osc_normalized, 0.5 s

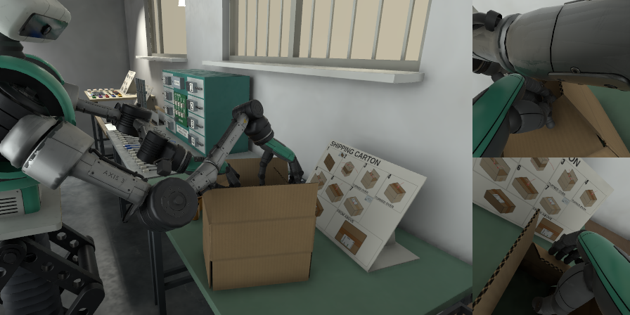R 606 -152 230, -6 1 -100, 94 -33 -6, 71, tips 15 4 124, 21 90 125, 4 90 127, -13 89 122, -27 92 108. L 431 -187 229, 38 -12 -92, -87 28 -39, 0, tips 20 -71 110, 21 -80 129, 5 -39 120, -12 -69 121, -27 -71 109. Base. Camera 104 -823 574, 46 83 -31, 88 -48 1

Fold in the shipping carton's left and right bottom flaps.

[0.052, -0.002, 0.053, -0.020, -0.048, -0.060, -0.47, 0.000, 0.000, 0.000, 0.000, 0.000, 0.000, 0.000, 0.002, -0.007, 0.000, 0.000, 0.000, 0.000, 0.000, 0.000, -0.061, 0.013, 0.037, -0.018, -0.017, -0.059, 1.00, -0.014, 0.122, 0.075, 0.007, -0.099, -0.006, -0.008, -0.056, 0.023, 0.000, 0.000, 0.000, -0.001, 0.007, 0.000, 0.000, 0.000, 0.000]
